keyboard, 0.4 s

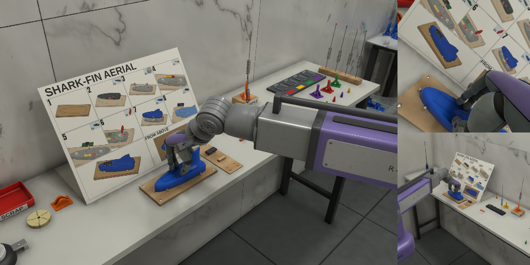R -51 583 736, 0 100 0, -68 0 74, 20, tips 15 30 121, 23 65 123, 6 65 122, -8 32 78, -18 32 70. Base. Camera 629, 0 54 84, 100 0 0

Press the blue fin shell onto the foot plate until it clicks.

> a1 f1 x20 thumb 2 17 -7 index -1 -9 -2 middle -1 -9 -4 ring 1 0 -4 little 2 -1 -4
